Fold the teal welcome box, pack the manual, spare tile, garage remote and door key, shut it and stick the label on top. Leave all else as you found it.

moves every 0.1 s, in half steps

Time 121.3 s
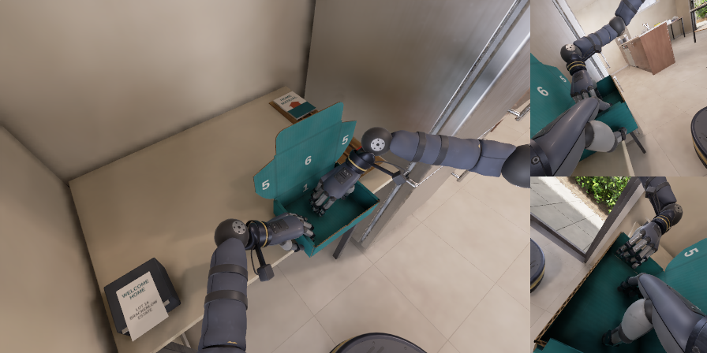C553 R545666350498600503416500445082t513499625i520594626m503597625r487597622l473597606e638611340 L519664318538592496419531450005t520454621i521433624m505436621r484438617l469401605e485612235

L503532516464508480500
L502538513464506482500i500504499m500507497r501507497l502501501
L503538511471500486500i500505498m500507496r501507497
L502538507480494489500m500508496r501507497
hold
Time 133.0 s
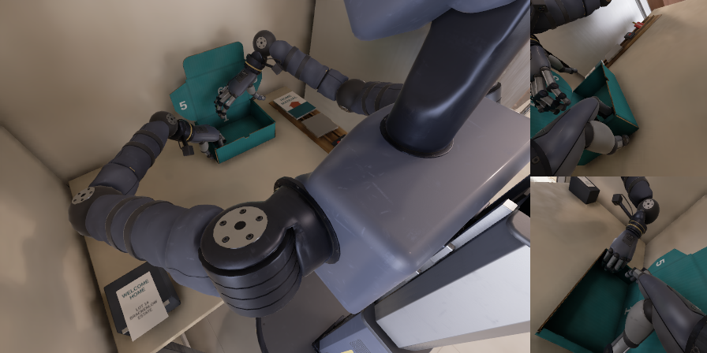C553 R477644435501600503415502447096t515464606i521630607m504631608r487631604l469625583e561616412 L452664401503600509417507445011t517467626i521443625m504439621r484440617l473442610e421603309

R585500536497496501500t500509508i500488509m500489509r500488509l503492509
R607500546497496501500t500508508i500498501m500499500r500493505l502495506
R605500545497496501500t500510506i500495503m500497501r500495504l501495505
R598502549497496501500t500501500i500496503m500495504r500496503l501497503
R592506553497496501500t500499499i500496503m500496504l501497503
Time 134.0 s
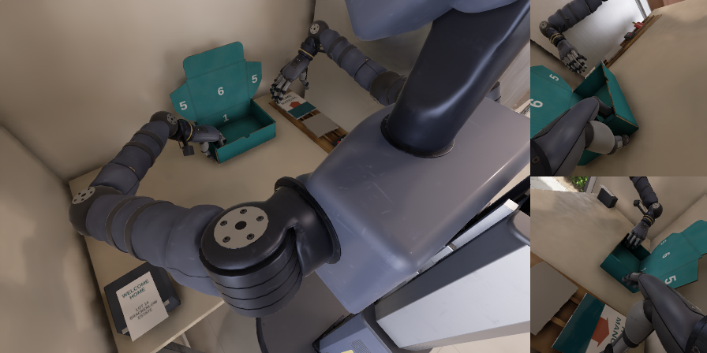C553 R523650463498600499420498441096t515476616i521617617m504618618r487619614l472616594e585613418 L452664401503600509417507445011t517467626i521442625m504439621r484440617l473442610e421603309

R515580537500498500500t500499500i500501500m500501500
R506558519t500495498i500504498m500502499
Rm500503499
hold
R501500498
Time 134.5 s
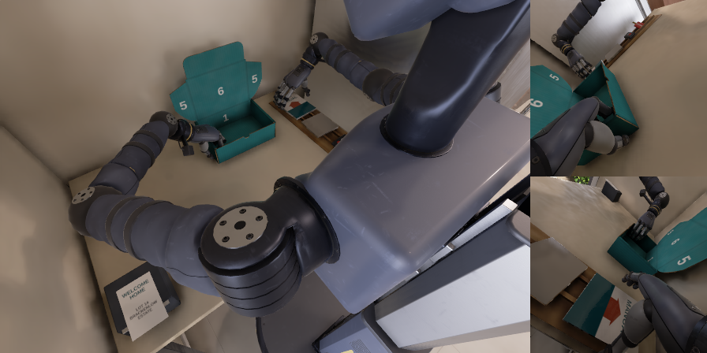C553 R526661468498600499420497440096t515476616i521618617m504618618r487619614l472616594e580612418 L452664401503600509417507445011t517467626i521442625m504439621r484440617l473442610e421603309

R500504500t500502501i500496503m500496503r500497503l500496503
R499518504501500498500t500505503i500495503m500495503r500496503l500495504
R500530506i500494504m500495504r500495503
R501522504i500494503m500495503r500494503l500495504
Rt500502501i500495503m500495503r500495503l500495504
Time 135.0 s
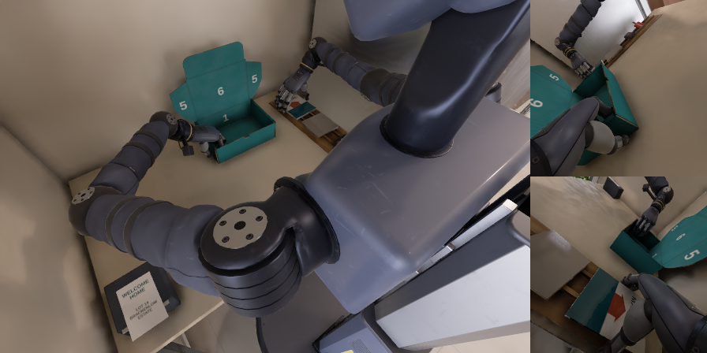C553 R526665469499600499420498440096t515480619i521611621m504612622r487613618l472610598e578611418 L452664401503600509417507445011t517467626i521443625m504439621r484440617l473442610e421603309

Ri500495503m500494503r500496503l500495503
R501500498t500503501i500501500m500495502r500496502l500494504
Rt500504503i500501499m500495501r500495502
R500500500t500504503m500495501r500494501l500498501
Rt500505502m500495500l500498501
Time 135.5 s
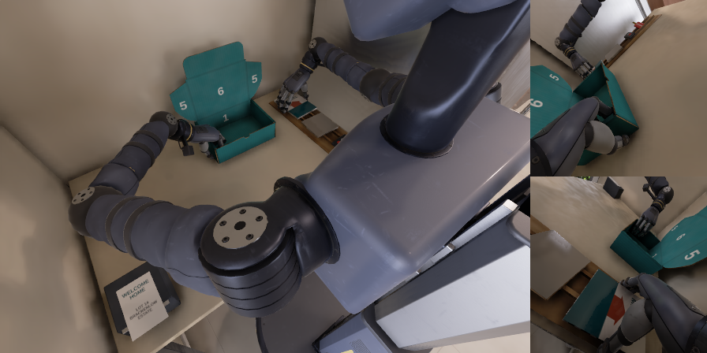C553 R526665469499600499420498440096t515484621i521608623m504605625r487606622l472603603e578611418 L452664401503600509417507445011t517467626i521442625m504439621r484440617l473442610e421603309

Rt500501500m500495500r500495500l500496502
Rt500510503i500495502m500499500r500499500l500499500
Rt501518506i500492503m500499501r500499500
Rt501524507i500490503m500497501r500498501
Rm500495501
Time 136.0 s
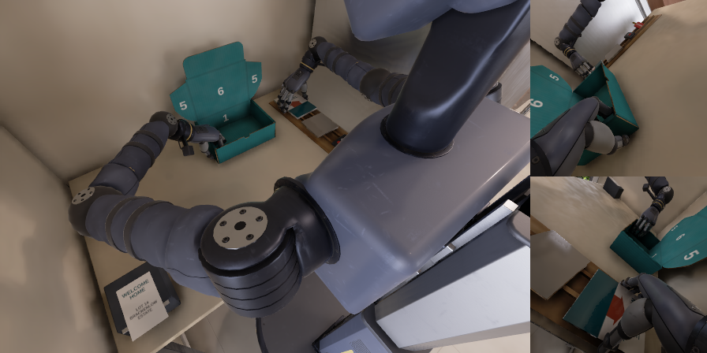C553 R526665469499600499420499440096t515485622i521606624m504604626r487604621l473596607e578611418 L452664401503600509417507445011t517467626i521442625m504439621r484440617l473442610e421603309

Rt500521505r500496501
Rt500520505
hold
R498500499
R498480499
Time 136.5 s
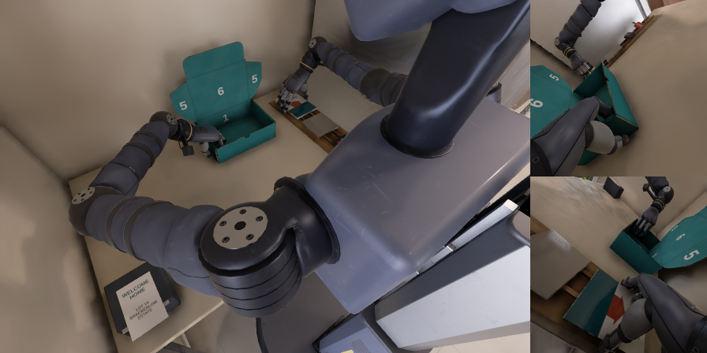C553 R526665469499600499420499440096t515486622i521606624m504603626r487604622l473596607e578611418 L452664401503600509417507445011t517467626i521442625m504439621r484440617l473442610e421603309

R498458499
R500444500
R501444498
R501464498t499519504m500494500r501496501
hold
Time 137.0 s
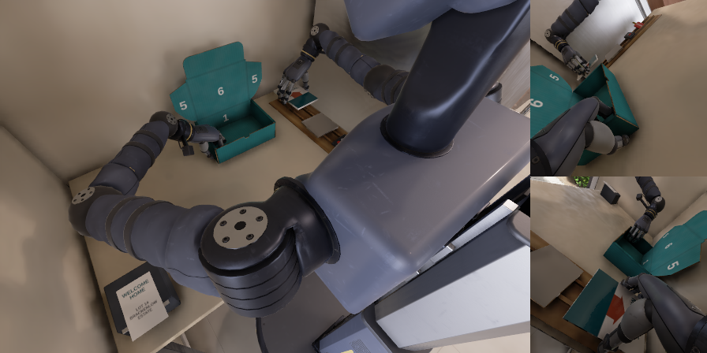C553 R526653469498600499420498440096t515486622i521606624m504603626r487604622l473596607e581609419 L452664401503600509417507445011t517467626i521442625m504439621r484440617l473442610e421603309

hold
hold
R500498500
hold
hold
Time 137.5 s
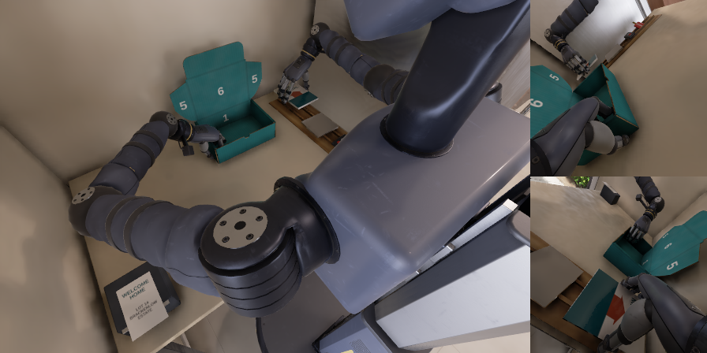C553 R526653469499600499420498440096t515486622i521606624m504603625r488604622l473596606e581609419 L452664401503600509417507445011t517467626i521442625m504439621r484440617l473442610e421603309

B499500500
B497500500
Rt498518504 B495500500
B494500500
Li500501500 B493500500
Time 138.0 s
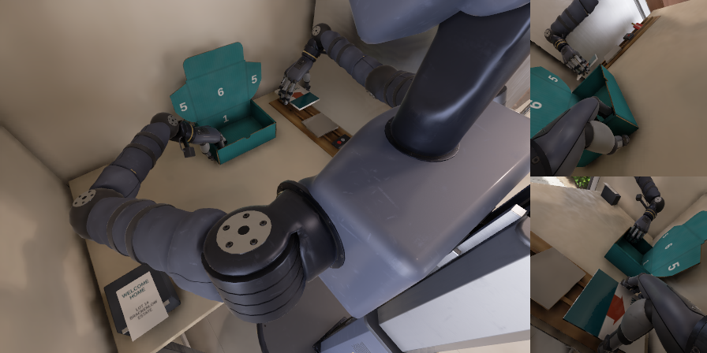C553 R527653467499600499420498440096t515486622i521606624m504603625r488604622l473596606e582609418 L453664399503600509417507445011t516467626i521442625m504439621r484440617l473442610e422603308

Li500502500 B492500500
B492500500
Li500502500 B491500500
Li500502499 B490500500
B489500500
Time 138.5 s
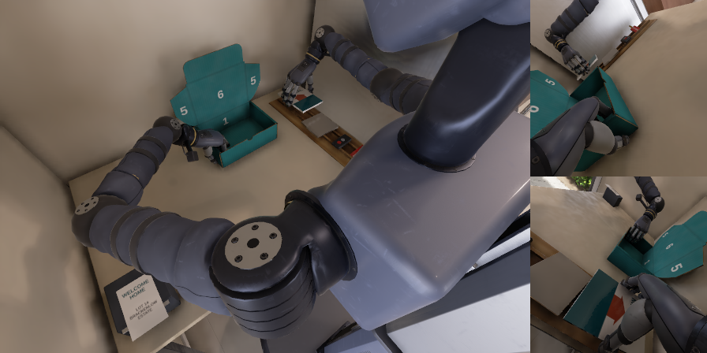C553 R530653463499600499420498440096t514486622i521606624m504603625r488604622l473596606e584609414 L456664396503600509417507445011t516467626i521444625m504439621r484440617l473442610e425603304

Li500501499 B490500500
Li500501499 B490500500
B490500500
B490500500
B491500500
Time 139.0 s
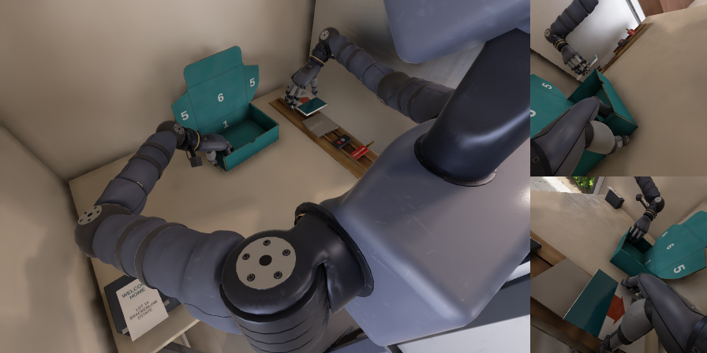C553 R533653459499600499420498440096t514486622i521606624m504603625r488604622l473597606e588609409 L459664391503600509417507445011t517467626i521443625m504439621r484440617l473442610e428603299

B492500500
B493500500
B494500500
B496500500
B497500500
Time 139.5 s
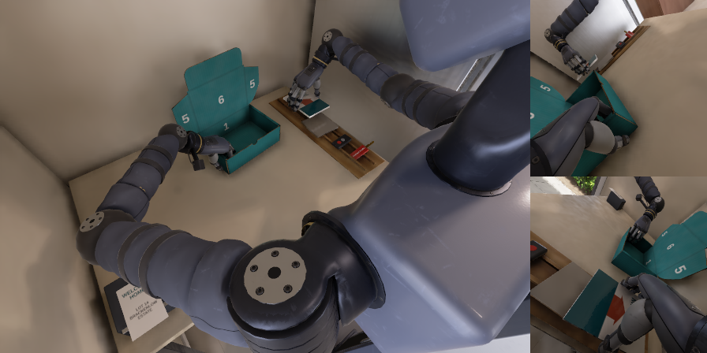C553 R535653456499600499420498440096t514486622i521606624m504603625r488604622l473597606e590609407 L461664388503600509417507445011t517467626i521443625m504439621r484440617l473442610e430603297

Rt500518504i500492503m501494501r500495501
B495500500
B484500500
B467500500
B455500500
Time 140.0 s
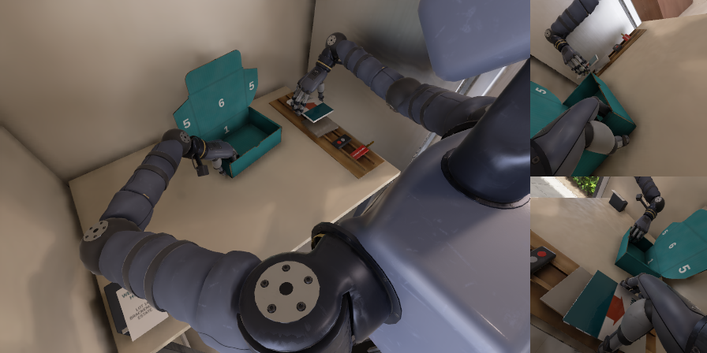C553 R539655450499600498420498440096t514485622i521606624m504602626r487603622l473597606e594609401 L466665382503600509417507445012t517468626i521443625m504439621r484440617l473442610e434603291

B449500501
B452500501
B461500500
B477500500
hold
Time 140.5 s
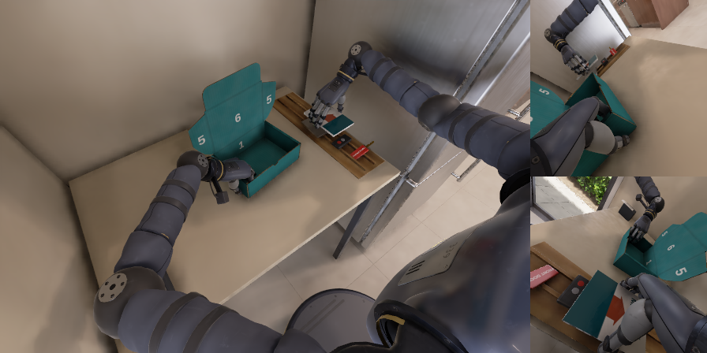C553 R552653432498600500420498440096t515485622i521606624m504602626r487603622l473598606e606609383 L478664364502599510417507445012t517468626i521443625m504439621r484440617l473442610e447603272

hold
hold
hold
hold
hold
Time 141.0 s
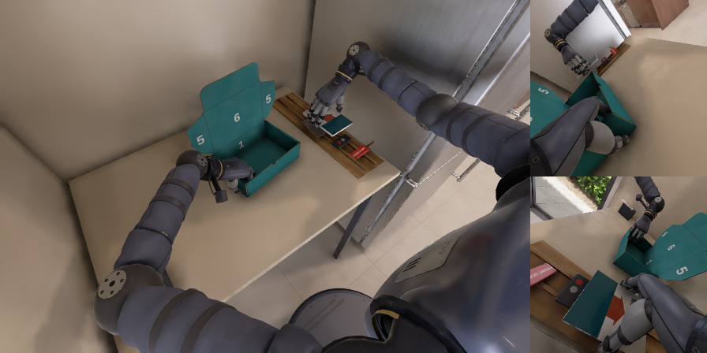C553 R551653432499600499420498440096t515485622i521606624m504602626r487603622l473598606e606609383 L478664365503600510417507445012t517468626i521443625m504439621r484440617l473442610e447603273

Rt501519504i499493502m500496500
hold
hold
hold
L493500502500508500500
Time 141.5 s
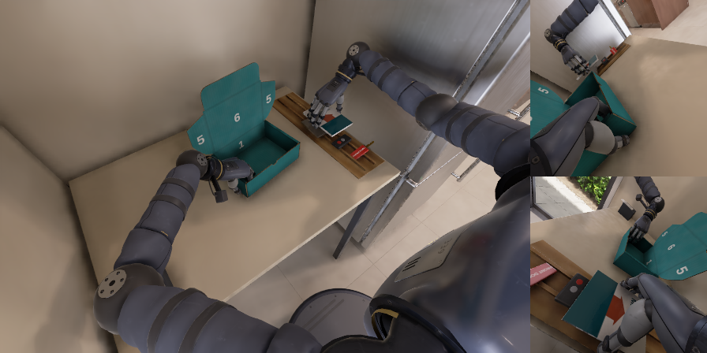C553 R551653433499600499420498440096t516486622i521606624m504602626r487603622l473598606e606609383 L478664365503600509416507446012t517468626i521443625m504439621r484440617l473442610e447603273

L483500507500516500500
L480500510500520500500
L482498509500518500500
L490498505500512500500
Rt499518504
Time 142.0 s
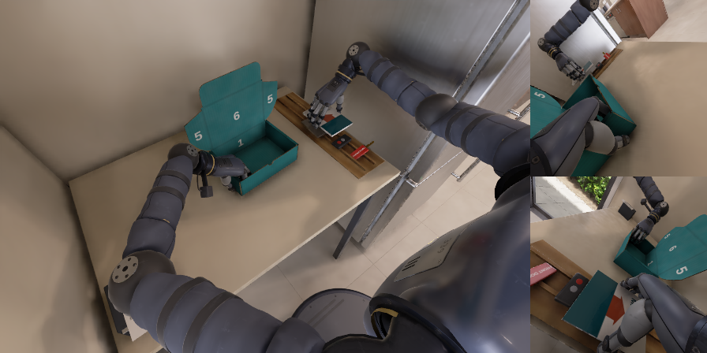C553 R551654433499600499420498440096t516486622i521606624m504602626r487603622l473598606e606609383 L474664367504600509410508458012t517468626i521443625m504439621r484440617l473442610e449604278

hold
hold
hold
Le508522496
Le513538494
Le516540497
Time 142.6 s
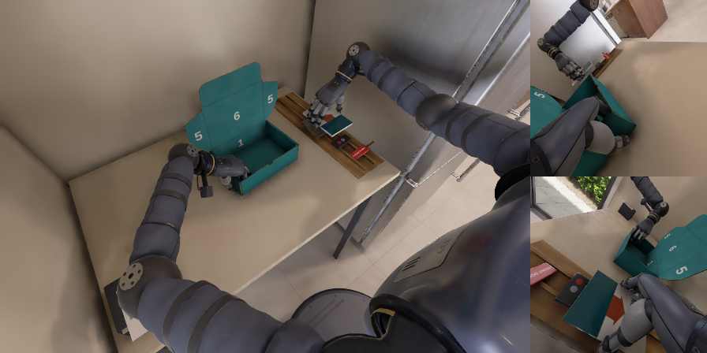C553 R551654433499600499420498440096t516485622i521606624m504602626r487603622l473598606e606609383 L474664367504600509410507458012t517468626i521443625m504439621r484440617l473442610e451608278

Rt498518504 Le518536497
Le519536500
Le521536501
hold
hold
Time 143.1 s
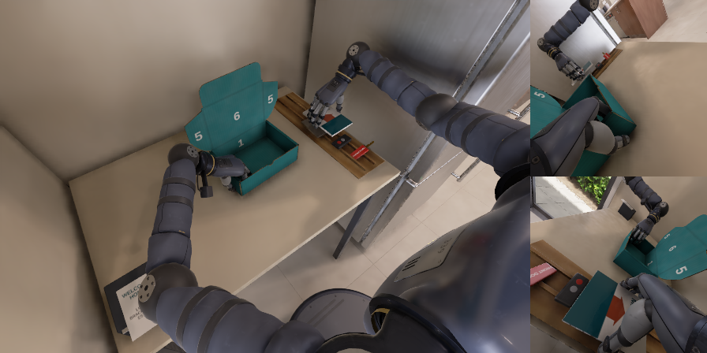C553 R551653433499600499420498440096t514485622i521606624m504602626r487603622l473598606e606609383 L474664367504600509410508458012t517468626i521443625m504439621r484440617l473442610e455616277

hold
R480490489500516500500 Lt500499500i500500501
R461482479500532500500 Lt500499500i500500501
R452480472500536500500i500494502 Lt500501500i500499500m500499500r500499500l500499500
R452480472500536500500 Lt500503500i500498499m500497500r500497500l500497500
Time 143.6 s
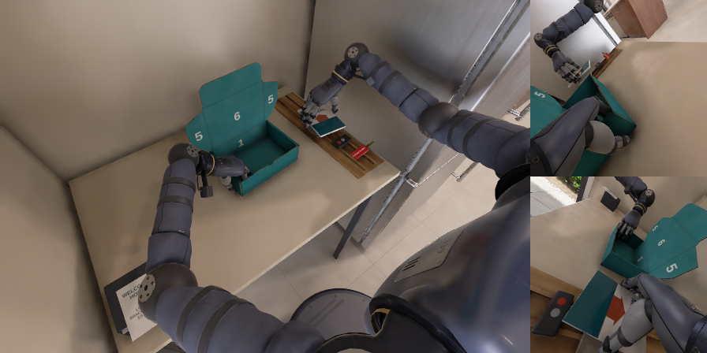C553 R543650428499600499409499458096t514485622i521606624m504602626r487603622l473598606e610614381 L474664367504600509410507458014t517469626i521442626m504439621r484439617l473441610e455616277

R452478472500538500500 Lt500504499i500496499m500496500r499496500l500496500
R454478472500538500500 L498492499t500508499i500493500m500493501r499493501l500493500
R452478472499538502500 L498456499t499514499i500485501m500483504r501485504l500487500
R452480474501538503500 L498418499500498500500t499519499i500479500m500477504r502481505l500481500
R452482472500536500500 L493416496503492499500t499513499r502483503
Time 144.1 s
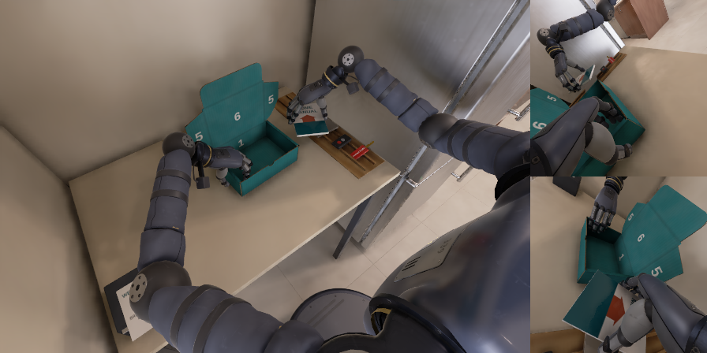C553 R530645422498600501400498492096t514485622i521606624m504602626r487603622l473598606e611620377 L473653367504599509410508457052t516486625i521422625m504416625r485420622l473422610e453613277

R452486472500536500500 L485436493503484497500m500493501r502491500l500491499
R451494469500538500500t500518505r500495501 L476464490504476493500t499502500i500497500m500501500r502498500l500494499
R452498467499538502500 L471482486506468494500m500504500r501502500
R452500467499536502500 L469492486507464492500r501502500
R452500467500536500500 L469492486507466492500
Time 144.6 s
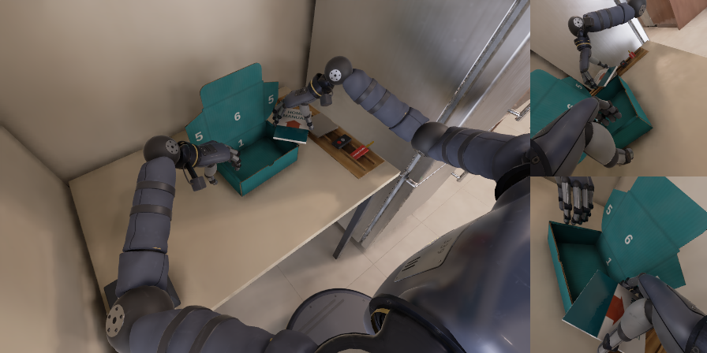C553 R517644413498600501404498526096t515485622i521606624m504603626r487603622l473598606e607625374 L466645364506599516425515435059t515490625i521417625m504416625r487416622l473414609e448613267

R451500469500538500500 L469492486509466492500
R451500469500538500500 L469492486508464494500
R452500467502538501500 L469492486506464494500
R452498467502536501500 L470492488507466492500
R451500469500536500500 L467494498509466492500
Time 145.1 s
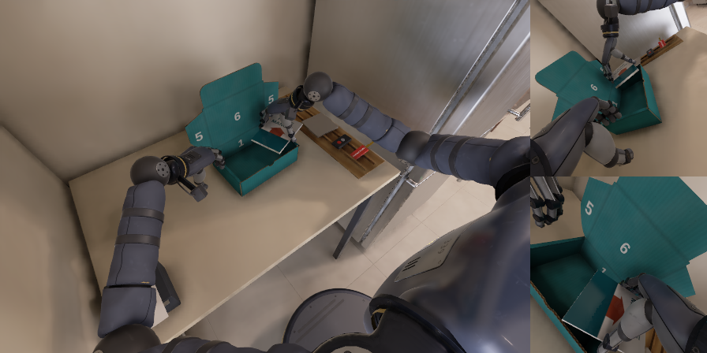C553 R504644405499600502419498558096t515485622i521606624m504603626r487603622l473598606e596628370 L458643361506597525451525416059t515490625i521417625m504416625r488416621l473414609e446614254

R451500469500536500500 L461498508508464494500
R451502469500536500500 L458500518506464494500
R453510470500534500500 L458502524506466494500
R459538476500520500500 L459504529507466492500
R471568486i500495502 L459504529509464492500
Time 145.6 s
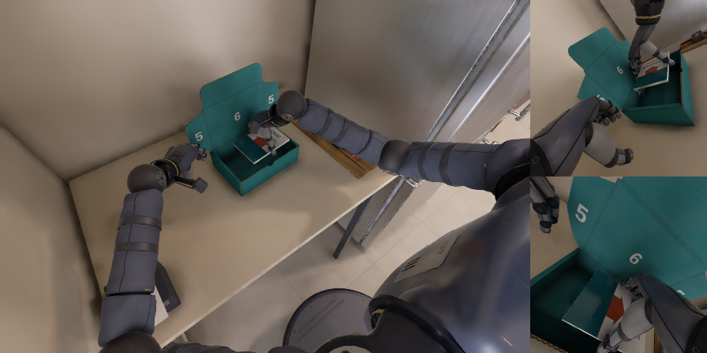C553 R492650398499600502436498577096t515485622i521606624m504603626r487603622l473598606e582630364 L446643367504594533483533407059t515490625i521417625m504416625r488416621l473414609e446616251

R487584494 L457504528508464494500
R498580499 L457502528508464494500
R503562499e514516490 L459502529506464494500
R501538498e509508497 L462502527506468494500
R500518500 L475500517505480497500
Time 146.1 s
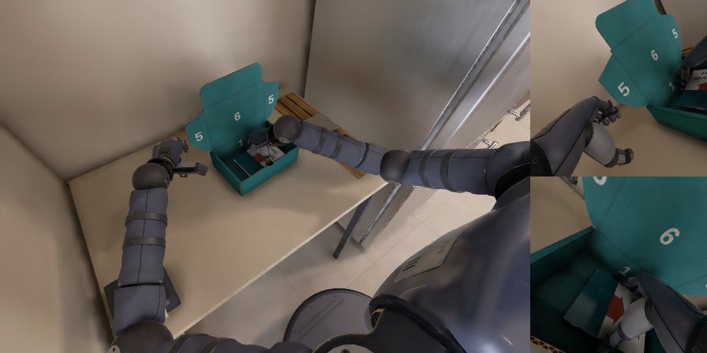C553 R491666398499600502436498577096t515485622i521606624m504603625r487603622l473598606e584635359 L435644375499592539514539409059t515490625i521417625m504416625r488416621l473414609e449619256

hold
L500500500
R502502501t498517504m500494501r501494501
Rt498513504i500496502m500495501r501496501
Rt499504501i500498500m500498500r500498500l500501500
Rt500499500i500501500m500501500r500501500
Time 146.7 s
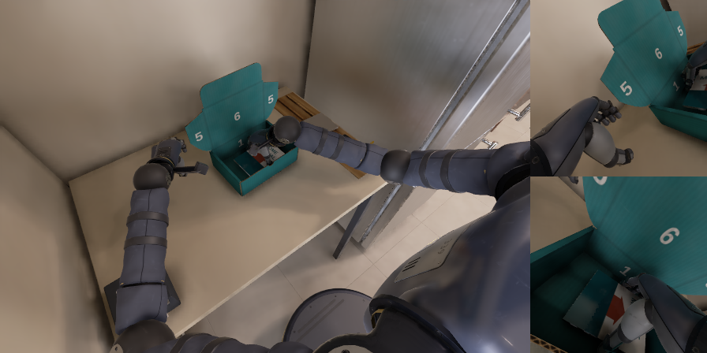C553 R491666398499600503436497577096t515485622i521607624m504603625r488604622l473598606e584635359 L435644375498592539515539409059t515490625i521417625m504416625r488416621l473414609e449620256

Rt501498499i500505498m500503500r500502500l500502499
Rt501498499i500505497m500504499r500504500l500503499
R500502500t500496498i500508496m500505499r500505499l500503498
Rt500497498i500505497m500508496r500506497l500509494
Rt500500499m500508496r500505497l499511493
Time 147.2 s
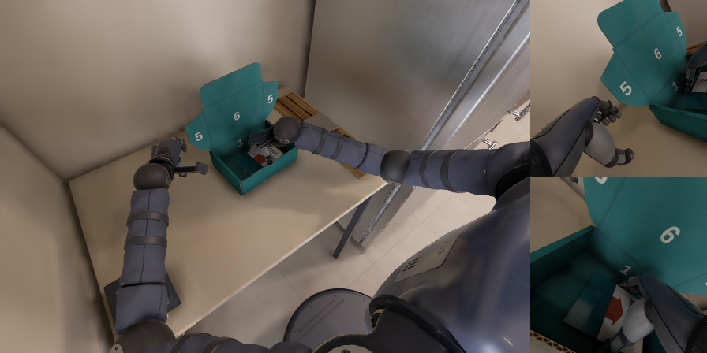C553 R491666398499600502436498577096t515480620i521610623m504608624r487608621l473600605e584635359 L435644375498592539515539409059t515490625i521417625m504416625r488416621l473414609e449620256

Rt502502500m500504498
Rt502501501m500500501
hold
Rt501500500
Rt498501500m500499500
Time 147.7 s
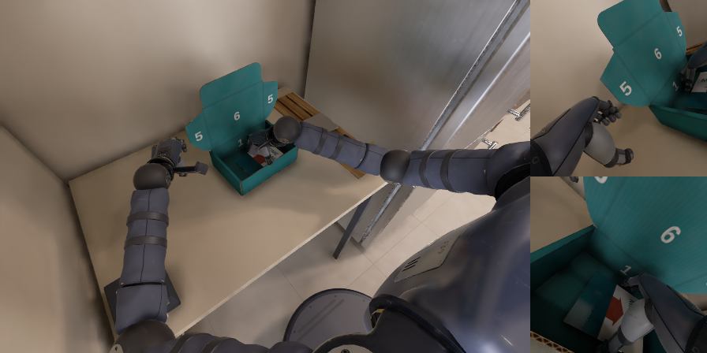C553 R491666398499600502436498577096t518481620i521610622m504612623r487612618l472609599e584635359 L435644375498592539515539409059t515490625i521417625m504416625r488416621l473414609e449620256

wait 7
R500498500
hold
hold
hold
R500496500 L500496500
R500486500e500486500 L500486500e498482499
